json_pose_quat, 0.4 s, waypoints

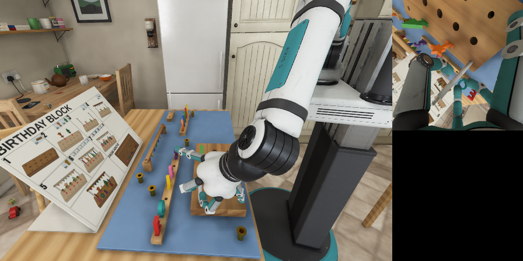R 401 493 103, 51 -32 -80, 26 94 -21, 36, tips 0 -26 133, 112 -36 129, 15 21 133, -15 21 132, -107 -35 135. Base. Camera 311 825 473, 25 -83 -51, -96 -27 -2
{"arm": {"position": [0.401, 0.493, 0.103], "rotation": [0.285, 0.097, 0.943, -0.140], "gripper": 0.036, "thumb": [0.000, -0.026, 0.133], "index": [0.112, -0.036, 0.129], "middle": [0.015, 0.021, 0.133], "ring": [-0.015, 0.021, 0.132], "little": [-0.107, -0.035, 0.135]}, "base": [0.000, 0.000, 0.000]}

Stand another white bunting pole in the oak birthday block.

{"arm": {"position": [0.403, 0.481, 0.193], "rotation": [0.210, 0.274, 0.936, -0.065], "index": [0.112, -0.037, 0.130], "little": [-0.111, -0.036, 0.131]}}
